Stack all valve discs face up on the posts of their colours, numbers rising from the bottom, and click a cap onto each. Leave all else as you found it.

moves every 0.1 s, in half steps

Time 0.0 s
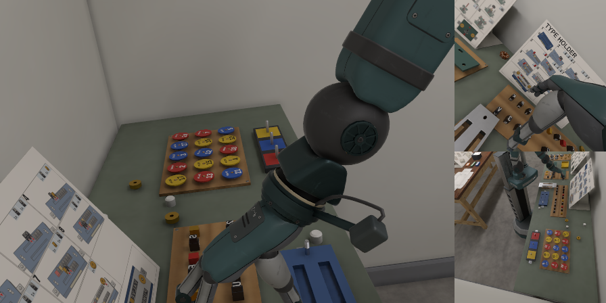C525 R493590337500600499400500493096t515488623i521606624m504606625e578470348

hold
B500500498
B500500494
B500500487
B500500480
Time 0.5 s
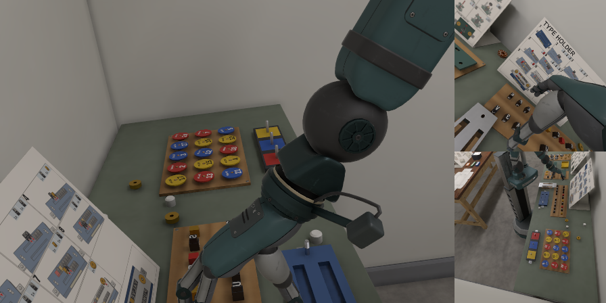C525 R493590340500600499400500495096t515488623i521606624m504606625e578470348

B500500472
B500500466
R501500502 B500500460
B500500455
B500500449
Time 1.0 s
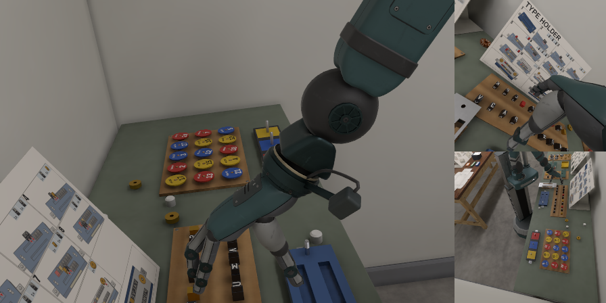C525 R494590355500600499400500509096t515488623i521606624m504606625e579470351

B500500443
B500500438
R499500503 B500500433
B500500429
B500500425
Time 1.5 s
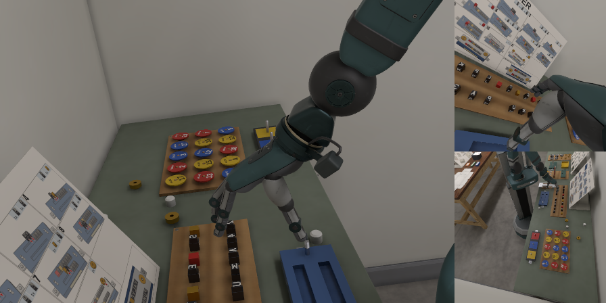C525 R501590380500600500405500533096t515488623i521606624m504606625e582470356

B500500422
B500500419
B500500416
B500500414
B500500413
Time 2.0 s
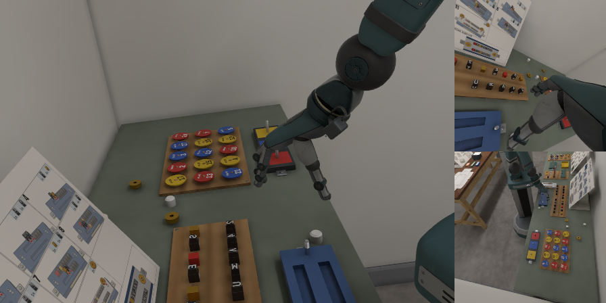C525 R517590409500600500419500559096t515488623i521606624m504606625e587470361

B500500411
B500500411
B500500411
B500500412
B500500413
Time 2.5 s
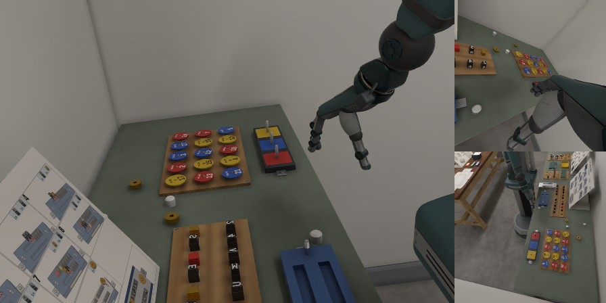C525 R543590432500600500442500582096t515488623i521606624m504606625e595470365

B500500414
B500500417
B500500419
B500500422
B500500426
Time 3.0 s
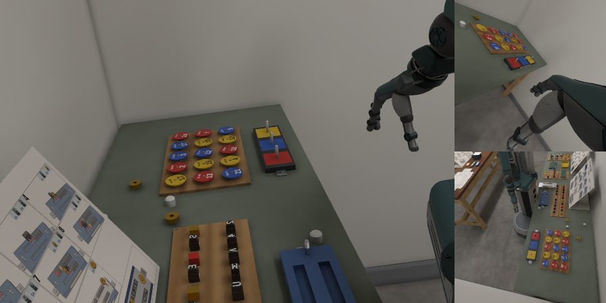C525 R572590446500600500469500595096t515488623i521606624m504606625e602470366

B500500431
B500500435
B500500439
B500500445
B500500451
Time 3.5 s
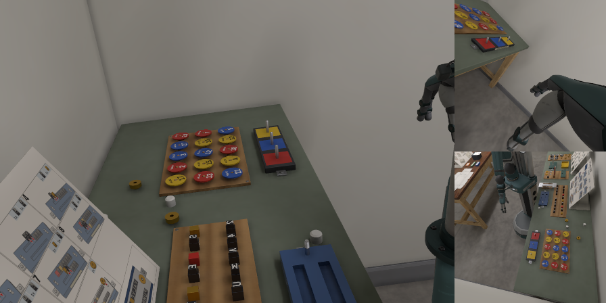C525 R596590450500600500490500600096t515488623i521606624m504606625e608470365

B500500456
R500500500 B500500462
B500500469
B500500476
R499500498 B500500482
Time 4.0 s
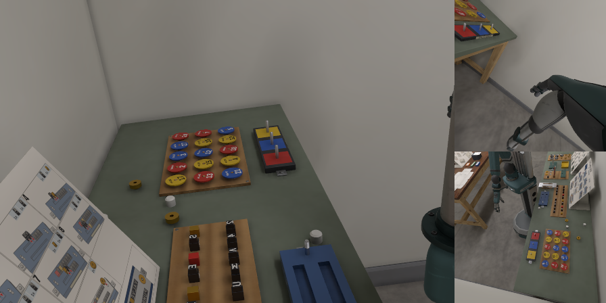C525 R608591450499600500502500600096t515488623i521606624m504606625e611470365

B500500488
hold
R498498501 B504500504
B511500514
R501500502 B519500525
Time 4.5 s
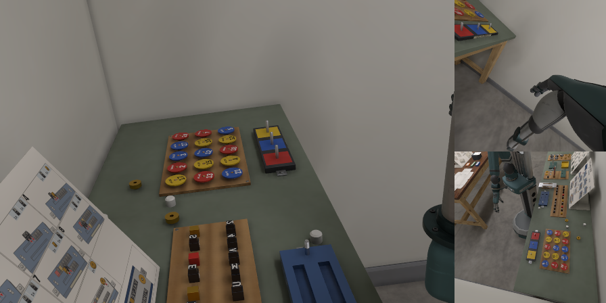C525 R609590452499600500501500600096t515488623i521606624m504606625e612470366

B526501534
B533501543
R498500501 B540502551
B547503559
B552503566
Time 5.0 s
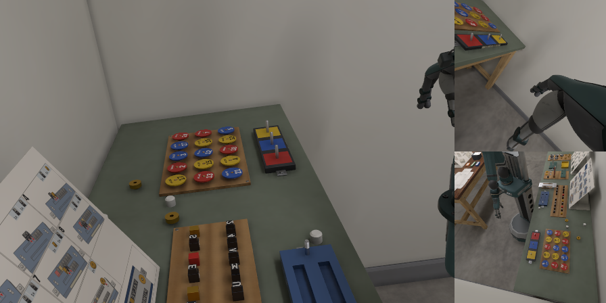C525 R599590468499600500483500599096t515488623i521606624m504606625e617470383

R498502501 B556504570
B560504576
B564505579
B566505582
B567505584
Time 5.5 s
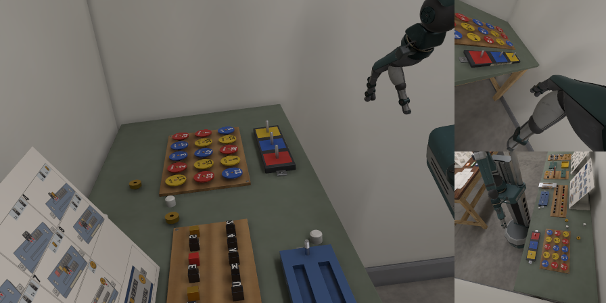C525 R579591491499600500456500590096t515488623i521606624m504606625e621470413

B566505583
B566505583
B564505581
B562505578
B558505573
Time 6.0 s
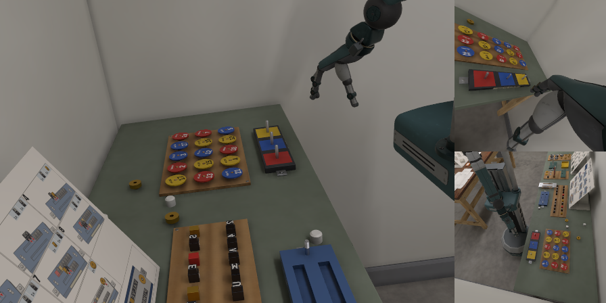C525 R552591507499600499432500573096t515488623i521606624m504606625e615470445

B554504566
B549503559
B543503552
B536502546
B529502535
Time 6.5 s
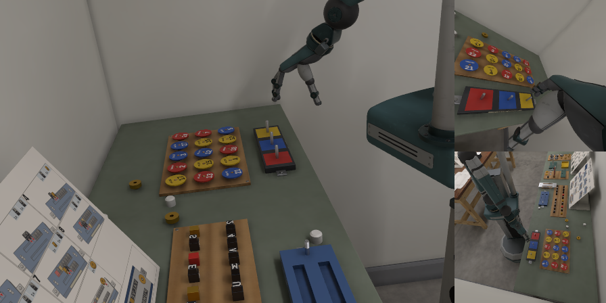C525 R531591513500600499418500558096t515488623i521606624m504606625e604470467

R502498499 B521501526
B514501517
R503498501
hold
R502500499
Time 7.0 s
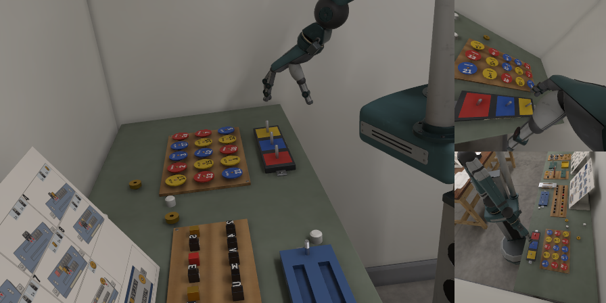C525 R527590515500600499416500555096t515488623i521606624m504606625e601470472

hold
hold
hold
hold
hold
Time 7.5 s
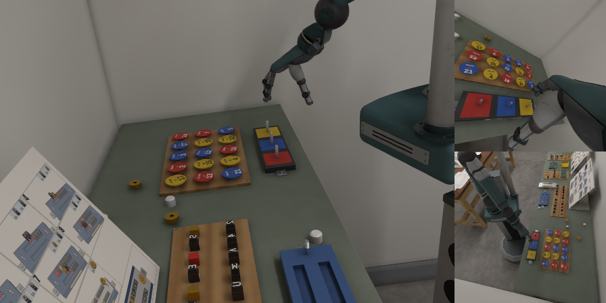C525 R527590514500600499416500554096t515488623i521606624m504606625e601470472

hold
R475500494500494500500t500510501i500490501m500489500 B500500500
R447500485500488500500t500512501i500488501m500488500
R418500477500484500500t500514501i500487500m500488500
R402500473500482500500t500512500i500489500m500488500
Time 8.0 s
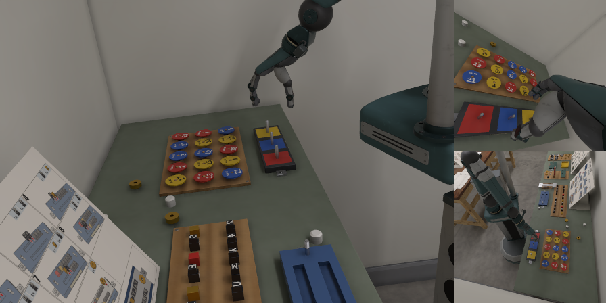C525 R515590512500600500412500547075t515502625i521591625m504593625e595471474

R394500468500480500500t500512500i500489500m500488500
R392500467500482500500t500504500i500497500m500499500
R391500466501482502500t500513500i500491500m500497500
R391500466501484502500t500503500i500497500
R393500466499486503500t501513499i500491499m500493499
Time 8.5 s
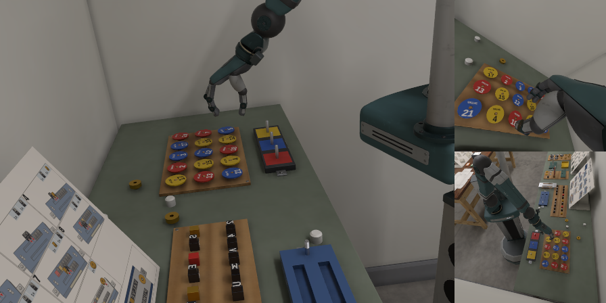C525 R487591505501600500405501532052t515515625i521580625m504584625e578477478

R393500466499488503500t500497500i500502500m500497500
R393500466501488502500
R393506466500488500500
R397524469500490500500
R409544473499492503500
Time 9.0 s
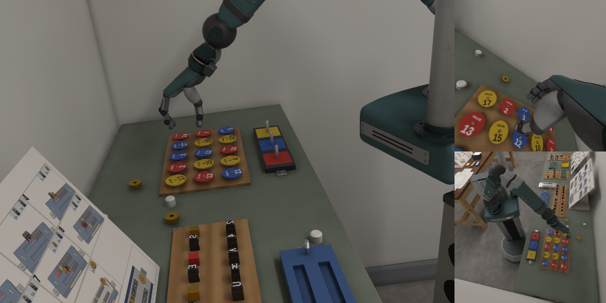C525 R460594497502600500403502522054t515513625i521582626m504582625e560487478

R437570480
R462588488499498503500
R484582493501498502500
R495560496
R502532499
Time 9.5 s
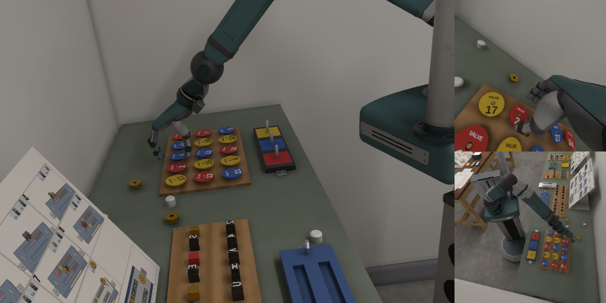C525 R453612495501600500402501520054t515512625i521582626m504582625e546500479

hold
hold
hold
R502516503
R503532505500502500500
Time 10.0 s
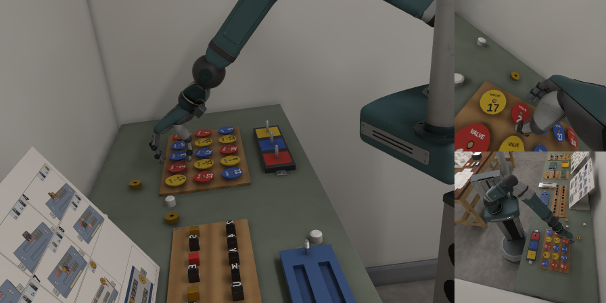C525 R453615495500600500402500520054t515512625i521582626m504582625e545501480

R501534506
R501524502
R500514500
R500508500
hold
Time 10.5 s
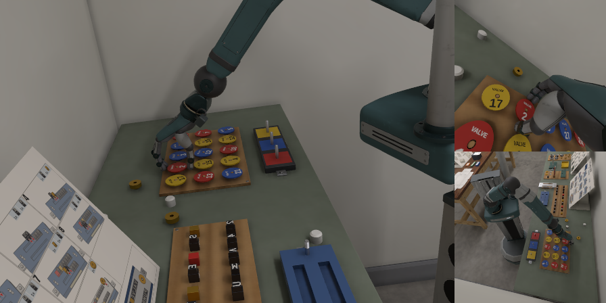C525 R453620496500600500402500521054t515512625i521582626m504582625e543504481

R503502501
hold
hold
R500502500t500505500i500495500m500495500
hold
Ri500495500m500495500
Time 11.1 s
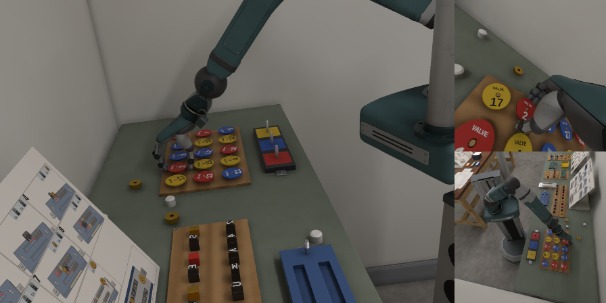C525 R454620496500600500402500521048t515516625i521578626m504578625e543505481

Rt500504500i500495500m500495500
Rt500499500i500499500m500495500
Rt500502500i500499500m500499500
Rt500506499i500496499m500499499
Rt501511498i500494499m500498499
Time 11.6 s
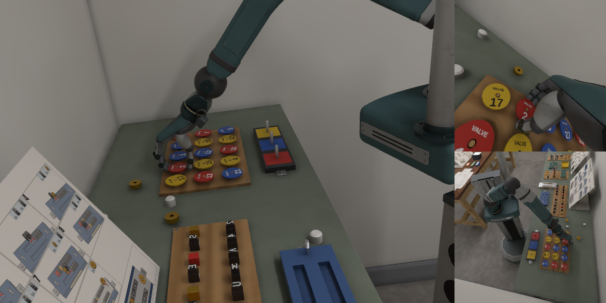C525 R453620496500600500402500521045t515516625i521576626m504576626e543505481

R502496499t500511498i500493499m500497499
R502486499t500511498i500492499m500495499
R503464501
R512446500
R544442499500502500500i499493499
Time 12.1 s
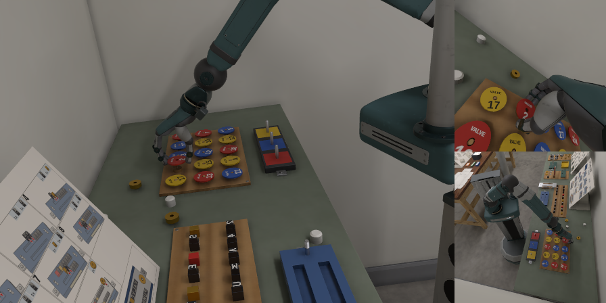C525 R454614496500600500402500521043t515517624i522575625m504576625e546500480

R579452499500504500500
R602472499500504500500
R612490500500504500500
R615500501500506500500
R617500500499506498500
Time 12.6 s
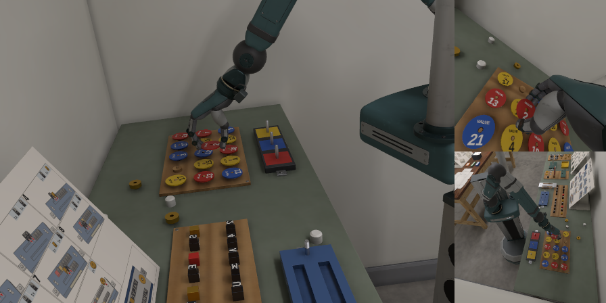C525 R479607495499600500403499525043t515517624i521575625m504575625e562486478

R616500498499506498500
R615502501501506497500
R613502502501506497500
R609504499499508498500
R586510499499508498500
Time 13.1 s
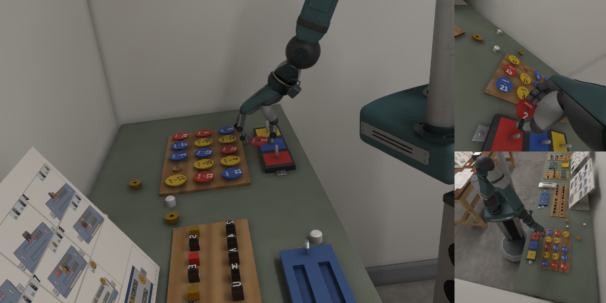C525 R509607494499600500405499530043t515517624i521575625m504575625e577477477

R559516502
R530514503
hold
hold
hold
hold
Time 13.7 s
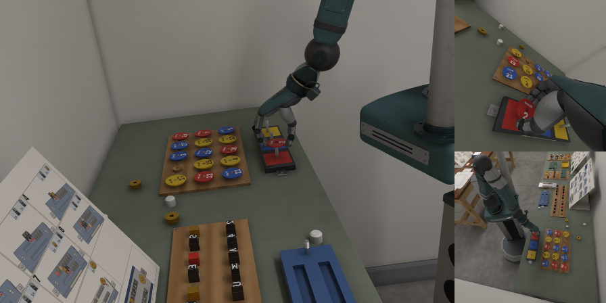C525 R517610494500600500405500532043t515517624i521575625m504575625e578476477

R500500500500500500500
R501500502
R499502503
R499506503500502500500
R499512503
R500520500
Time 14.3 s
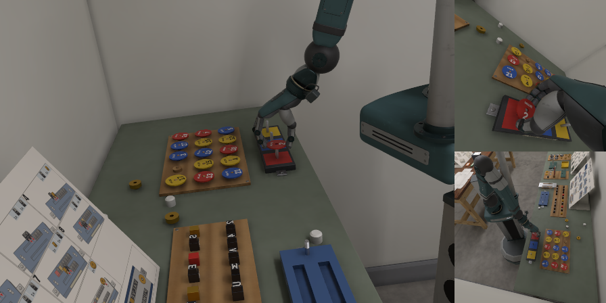C525 R517612495500600500406500533043t515517624i521575625m504575625e577477478

R500528500
R500532500t500505500i500496500m500498500
R500528500t500499500i500499500m500499500
R500518500t500498500i500502500m500502500
R502508499t500496500i500504500m500504500
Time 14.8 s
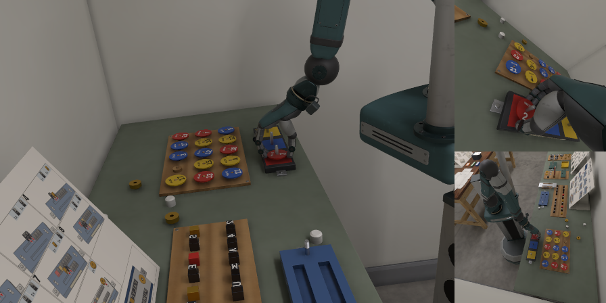C525 R517618495500600500406500533047t515515624i521577626m504577626e570481480

Rt500496500i500505500m500505500
Rt500497500m500504500
Rm500503500
R498486501500500500500m500501500
R498458501m500501500
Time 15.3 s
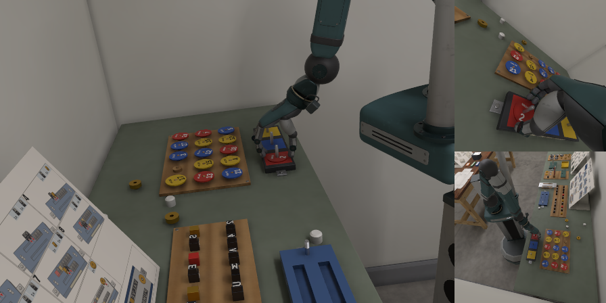C525 R516616495500600500406500533054t515512624i521581626m504581625e570481480

R484442516500502500500i500501500
R461446544500508500500
R436464569500512500500
R423484581500512500500
R421496585500512500500
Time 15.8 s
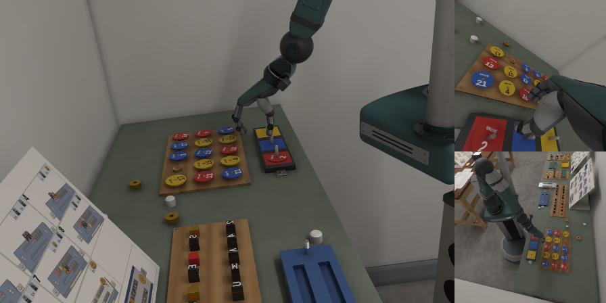C525 R503607509500600500409500540055t515512624i521582626m504582625e575479481

R422500587500510500500
R423500589501510502500
R423500589501510502500
R423500589501508502500
R423500589501508502500
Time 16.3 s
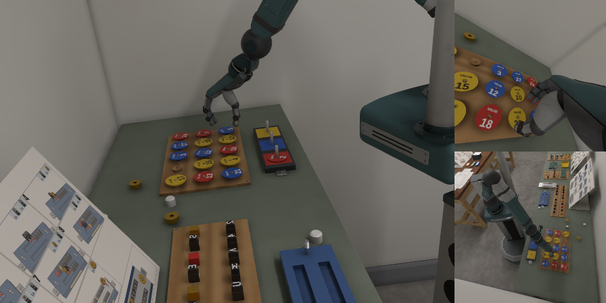C525 R483607531501600500412501548055t515512624i521582626m504582625e563488491

R423508586501506502500
R425518585501506502500
R441536568501504502500
R465554540
R488556514
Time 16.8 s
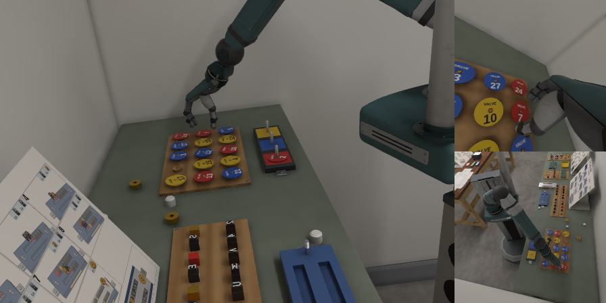C525 R468615547501600500414501552055t515512624i521582626m504582625e552503501

R498540504501500502500
R501522502
R501512502
hold
R500502500
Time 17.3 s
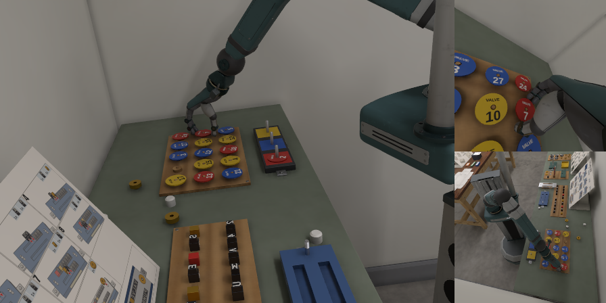C525 R468620548500600500414500552055t515512624i521582626m504582625e550507503

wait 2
R500502500t500505500i500495500m500495500
R499504498
Rt500505500i500495500m500495500
Rt500504500i500494500m500495500
R500500500t500499500m500495500
